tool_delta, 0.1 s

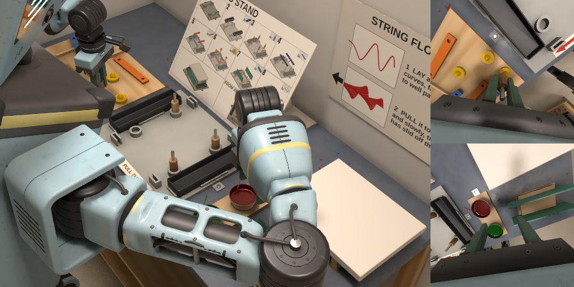R 72 848 758, 0 100 0, 43 0 -90, 62. L -307 905 1164, -1 100 1, -35 1 -93, 19. Base. Camera 995, 0 69 72, 100 1 0

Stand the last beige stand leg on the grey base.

R500500500500500500500 L546522496500500509491 B500500500
